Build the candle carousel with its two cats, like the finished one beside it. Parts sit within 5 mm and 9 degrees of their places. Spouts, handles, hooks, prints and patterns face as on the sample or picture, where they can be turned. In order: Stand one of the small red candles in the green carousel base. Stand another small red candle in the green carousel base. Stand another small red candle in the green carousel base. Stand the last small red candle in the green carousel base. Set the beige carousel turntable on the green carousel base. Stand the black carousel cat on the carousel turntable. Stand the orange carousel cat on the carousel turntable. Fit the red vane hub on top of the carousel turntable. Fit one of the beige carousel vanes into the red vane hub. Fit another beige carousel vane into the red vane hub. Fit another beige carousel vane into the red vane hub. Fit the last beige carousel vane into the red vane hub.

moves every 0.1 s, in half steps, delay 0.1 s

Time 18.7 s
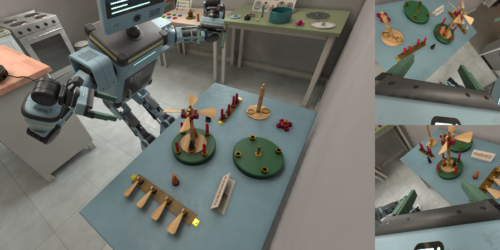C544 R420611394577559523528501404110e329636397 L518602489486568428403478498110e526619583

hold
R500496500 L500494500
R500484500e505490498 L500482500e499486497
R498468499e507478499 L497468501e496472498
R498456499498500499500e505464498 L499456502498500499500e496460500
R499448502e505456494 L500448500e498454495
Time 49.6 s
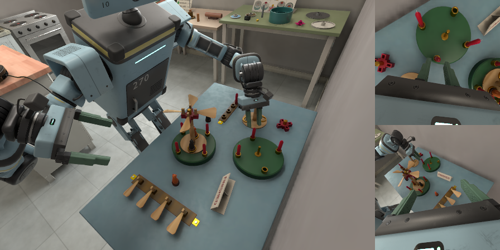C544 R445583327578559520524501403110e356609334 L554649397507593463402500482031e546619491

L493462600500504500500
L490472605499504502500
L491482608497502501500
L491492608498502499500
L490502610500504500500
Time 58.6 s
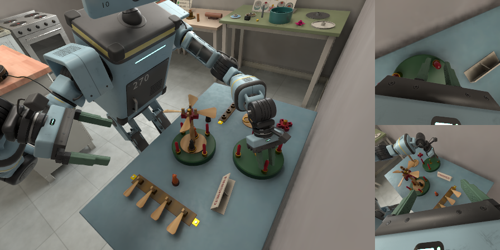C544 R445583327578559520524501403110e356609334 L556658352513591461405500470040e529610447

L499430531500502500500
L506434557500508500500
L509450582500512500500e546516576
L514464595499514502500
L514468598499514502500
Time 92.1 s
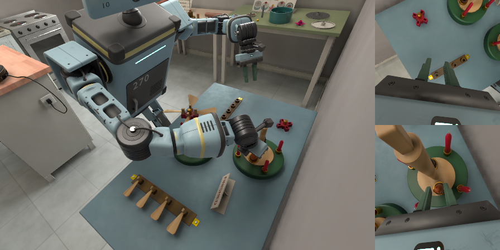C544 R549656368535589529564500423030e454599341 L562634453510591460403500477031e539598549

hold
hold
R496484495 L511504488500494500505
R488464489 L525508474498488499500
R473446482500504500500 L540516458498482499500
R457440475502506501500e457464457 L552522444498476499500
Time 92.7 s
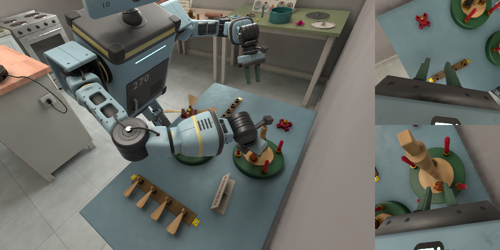C544 R547651366535589529564500423030e452597339 L566635450512591460404500471036e540600546

R437448465502512501500 L561528435498474499500
R420464458500518500500 L565534432496472498500
R410476456499520502500 L564544434496472498500
R408478456499522502500 L563546436497472496500
R408480456501522503500 L562548438497472496500
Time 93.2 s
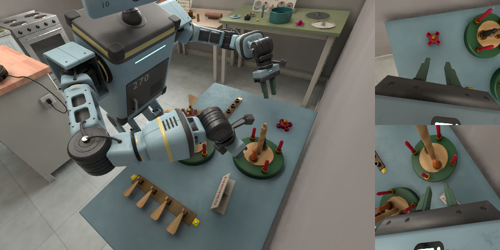C544 R527639356539589523551500414030e433590325 L582645432523590462414500448036e546611526

R408482456501522503500 L560550437497472496500
R409482455499522502500 L553552446497476496500
R406484455499522502500 L543552457498482499500
R406486455501522503500e400482488 L527544474498490499500
R408490456501522503500e401482496 L514532487499496497500
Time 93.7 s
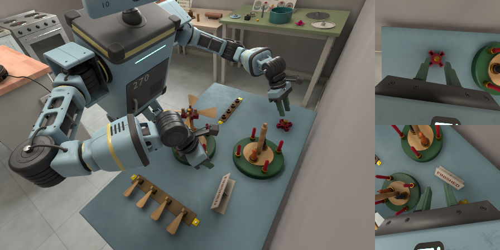C544 R504635345542590514534500406030e406587317 L595657418531589466426500432036e547618506

R406492455499522502500e399488504 L506520497
R406494455499520502500e400490511
R410498460501520503500
R421500466502518501500 L500502500
R442500472500514500500 L500502500
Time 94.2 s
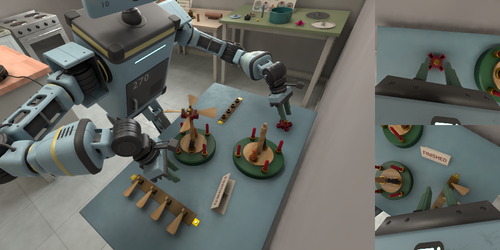C544 R476633332542590505512500401030e378583319 L597662416533588467428501431036e546620504

R465500481499508502500
R482500491
hold
hold
hold
L503510499500498500500
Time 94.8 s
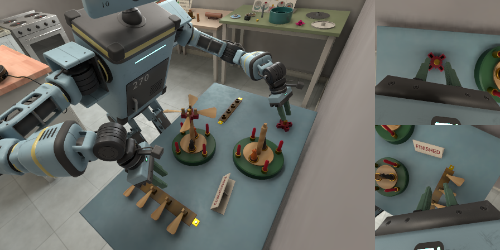C544 R469633328542591503507500400030e368582322 L597662416533588467428501431036e546620504

L504522497
L504530497
L505528496
L502524496
L501518498
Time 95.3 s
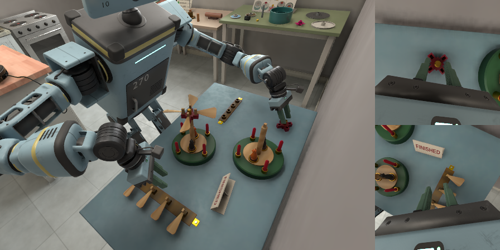C544 R469633328542591503507500400030e369582322 L598668416533589467428501430036e545622502

L503510499
hold
L500500500
hold
L500500500499500502464
hold
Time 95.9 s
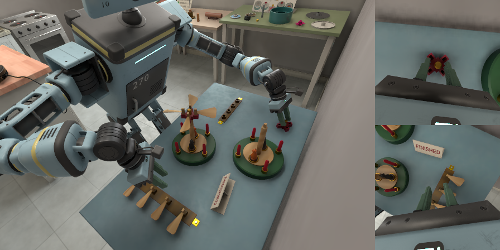C544 R469633328542591503507500400030e369582322 L598670416533588467428501430036e544622502

L500500500500500500500
hold
hold
hold
L498482499
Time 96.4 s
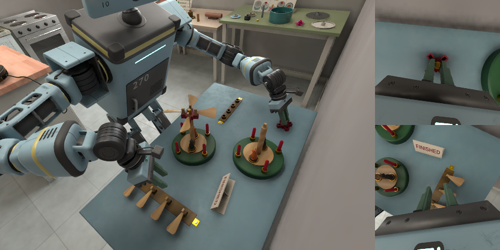C544 R469633328542591503507500400030e369582322 L598670415532589467428500430015e544622502

L497460496500502500500
L487436486500510500500
L473422474500518500500
L462412460500524500500
L454410454502528501500
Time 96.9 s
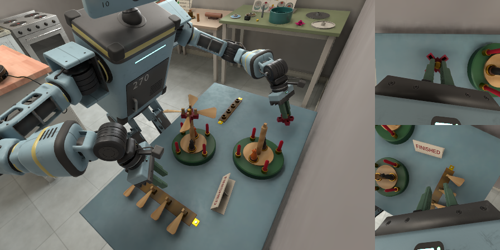C544 R469633328542591503507500400030e369582322 L594655412529588464422500437015e547618501

L450412449500532500500
L448416448500532500500
L447418445500532500500
L445420442500532500500
L441426440499532502500
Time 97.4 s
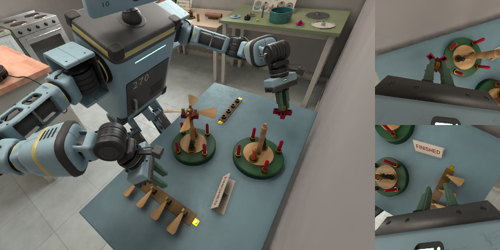C544 R469633328542591503507500400030e369582322 L580631397518589457407501463015e550609492

L439430439499532502500
L436436437500532500500
L433444434500532500500
L433456434500530500500
L438472438500526500500
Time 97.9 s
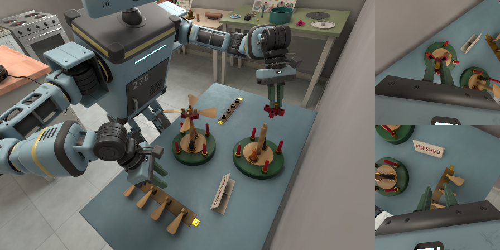C544 R469633328542591503507500400030e369582322 L563614379503589454400500493015e550599475

L459500458500518500500
L482518479498508499500
L495520493
L498512499
L500506500500500500500
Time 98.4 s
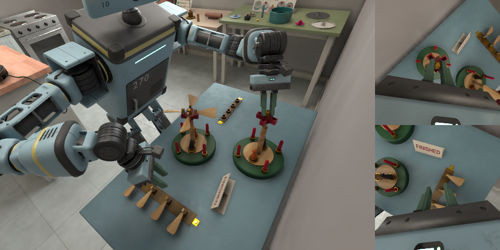C544 R469633328542591503507500400030e369582322 L555615371498588453400500504015e547597467

hold
hold
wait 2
L502506501500502500500
L504514500501504503500
L504516500
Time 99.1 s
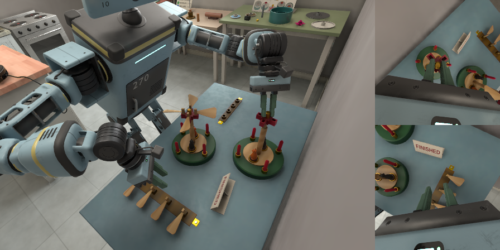C544 R469633328542591503507500400030e369582322 L555616372498589454400500505015e547598467

L500512500500500500500
L499510502
L500512500
L500512500
L500512500
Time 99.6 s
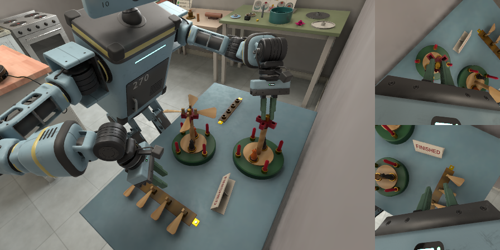C544 R469633328542591503507500400030e369582322 L555620372497589454400500506015e546600467

hold
L500506500
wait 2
L500512500
L502520501
L502526501
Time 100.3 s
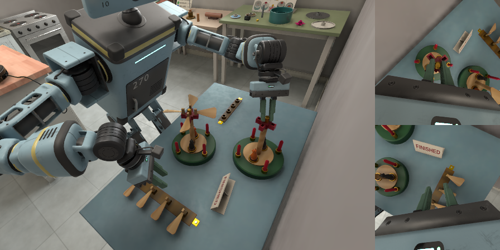C544 R469633328542591503507500400030e369582322 L555621372497588453400500506015e546601468

L500528500
L500524500
L500526500
hold
hold
L501514498
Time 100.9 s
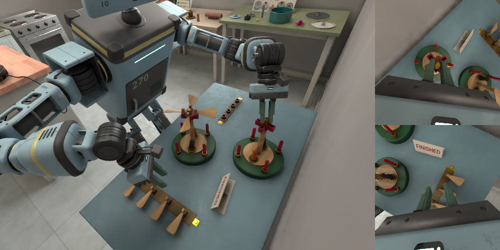C544 R469633329542591503507500400030e369582322 L555623372497588453400500506015e546602469

L501504498
L500502500
hold
hold
hold
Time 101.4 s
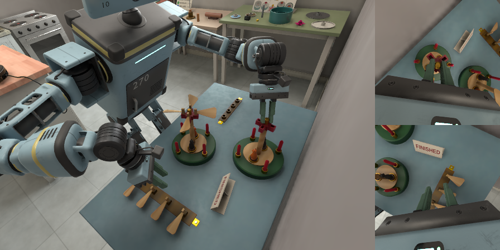C544 R469633328542591503507500400030e369582322 L556623372497588454400500506015e546602468

L501502498500500500521
hold
L500500500
hold
hold
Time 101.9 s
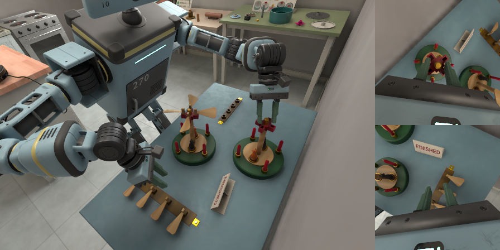C544 R469633328542591503507500400030e369582322 L556624372497589454400500506036e546602468

hold
R502502501500508500497 L501482503
R501502503500516500500 L502462510
R500502504500524500500 L502446530502498501500
R499506502500532500500 L503444556502496501500
